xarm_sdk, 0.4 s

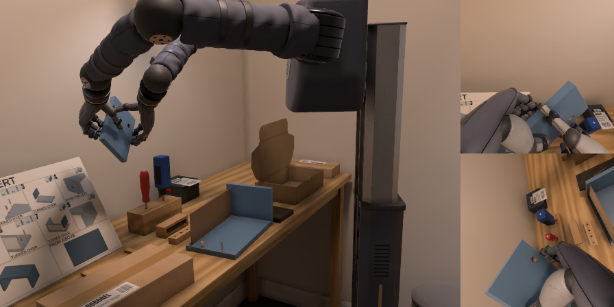R 604 -17 367, 93 -14 -34, -35 -61 -71, 96, tips 15 -14 122, 21 107 124, 4 107 126, -12 106 122, -28 100 104. L 618 28 368, -29 -61 -74, -95 28 14, 35, tips 15 -22 125, 21 -72 125, 4 -72 125, -12 -73 122, -28 -75 109. Base. Camera 132 1208 569, 13 -96 -23, -99 -12 -4
right.set_servo_cartesian([603.7, -16.5, 367.4, -115.7, -38.1, -82.2])
right.set_gripper_position(850)
right.move_thumb(15.0, -14.0, 122.1)
right.move_index(20.7, 107.2, 123.6)
right.move_middle(4.3, 106.6, 125.7)
right.move_ring(-12.4, 105.5, 121.8)
right.move_little(-27.9, 100.4, 104.2)
left.set_servo_cartesian([618.4, 27.8, 367.8, 169.0, -41.0, -99.1])
left.set_gripper_position(314)
left.move_thumb(15.1, -21.5, 124.7)
left.move_index(20.9, -71.7, 125.4)
left.move_middle(4.0, -72.1, 124.9)
left.move_ring(-12.3, -72.8, 121.6)
left.move_little(-28.0, -74.8, 109.3)
base.move(0.0, 0.0, 0.0)

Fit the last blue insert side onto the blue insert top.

right.set_servo_cartesian([603.6, -16.6, 367.8, -115.6, -38.1, -82.2])
right.set_gripper_position(806)
right.move_thumb(14.6, 10.1, 126.1)
right.move_index(20.2, 87.5, 128.5)
right.move_middle(4.6, 92.7, 126.7)
right.move_ring(-12.6, 99.2, 123.0)
right.move_little(-27.8, 100.3, 104.3)
left.set_servo_cartesian([618.3, 27.6, 367.8, 169.0, -41.0, -99.1])
left.set_gripper_position(171)
left.move_thumb(15.2, -30.9, 124.7)
left.move_index(20.9, -63.0, 125.5)
left.move_middle(4.0, -64.9, 124.9)
left.move_ring(-12.3, -64.1, 121.6)
left.move_little(-27.4, -66.1, 109.4)
base.move(0.1, 0.0, 0.0)
